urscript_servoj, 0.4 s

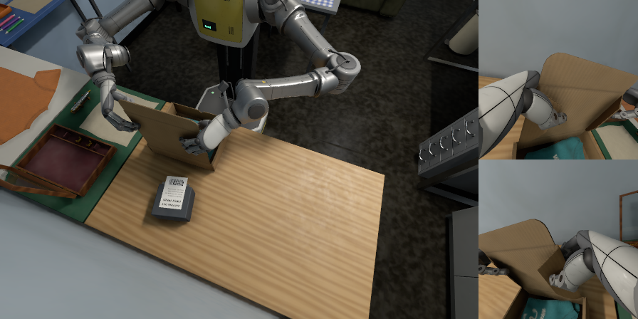R joints 58 49 -42 110 59 -50 88, 712 -43 223, -1 82 -58, 100 1 0, 23, tips 15 31 134, 25 70 135, 6 70 135, -11 71 131. L joints 64 66 -55 111 72 -33 86, 713 129 222, 1 -82 -57, -100 -1 1, 14, tips 16 -36 135, 25 -66 135, 7 -66 136, -11 -65 132. Torso joints 581. Base. Camera 996 400 812, -40 -13 -90, -34 94 1
servoj([1.0141, 0.8476, -0.7268, 1.9211, 1.0374, -0.8761, 1.5420]) # right
rq_move(199) # right
set_thumb([0.015, 0.031, 0.134]) # right
set_index([0.025, 0.070, 0.135]) # right
set_middle([0.006, 0.070, 0.135]) # right
set_ring([-0.011, 0.071, 0.131]) # right
servoj([1.1113, 1.1563, -0.9580, 1.9357, 1.2625, -0.5846, 1.4971]) # left
rq_move(220) # left
set_thumb([0.016, -0.036, 0.135]) # left
set_index([0.025, -0.066, 0.135]) # left
set_middle([0.007, -0.066, 0.136]) # left
set_ring([-0.011, -0.065, 0.132]) # left
set_torso([0.581])
set_base([0.000, 0.000, 0.0000])

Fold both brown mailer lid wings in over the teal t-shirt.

servoj([1.0163, 0.8367, -0.7311, 1.9197, 1.0239, -0.8801, 1.5515]) # right
rq_move(202) # right
set_thumb([0.015, 0.032, 0.134]) # right
set_index([0.025, 0.069, 0.135]) # right
set_middle([0.006, 0.069, 0.135]) # right
set_ring([-0.011, 0.070, 0.131]) # right
servoj([1.1130, 1.1540, -0.9595, 1.9365, 1.2572, -0.5883, 1.5003]) # left
rq_move(223) # left
set_thumb([0.016, -0.037, 0.134]) # left
set_index([0.025, -0.065, 0.135]) # left
set_middle([0.007, -0.066, 0.135]) # left
set_base([0.000, 0.000, 0.0001])
